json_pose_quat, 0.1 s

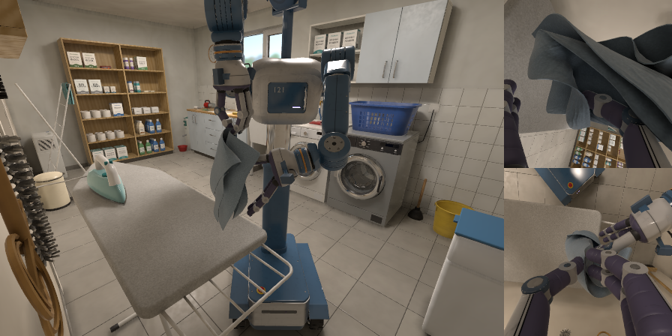R 601 -182 1197, -7 5 -100, 58 82 0, 0, tips 0 -11 146, 12 6 147, -12 6 147. L 628 -173 1074, -3 -95 -31, -2 -31 95, 72, tips 0 -1 140, 12 -90 138, -12 -90 138. Camera 1152 -136 1296, -94 -1 -34, -1 100 0
{"right": {"position": [0.601, -0.182, 1.197], "rotation": [0.042, -0.303, -0.952, -0.013], "gripper": 0.000, "thumb": [0.000, -0.011, 0.146], "index": [0.012, 0.006, 0.147], "middle": [-0.012, 0.006, 0.147]}, "left": {"position": [0.628, -0.173, 1.074], "rotation": [0.585, 0.811, -0.017, -0.007], "gripper": 0.072, "thumb": [0.000, -0.001, 0.140], "index": [0.012, -0.090, 0.138], "middle": [-0.012, -0.090, 0.138]}}

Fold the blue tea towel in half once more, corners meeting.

{"right": {"position": [0.602, -0.182, 1.197], "thumb": [0.000, 0.016, 0.131], "index": [0.012, -0.014, 0.137], "middle": [-0.012, -0.014, 0.136]}, "left": {"position": [0.628, -0.173, 1.073], "rotation": [0.586, 0.810, -0.015, -0.008], "gripper": 0.071, "index": [0.012, -0.090, 0.139], "middle": [-0.012, -0.090, 0.139]}}
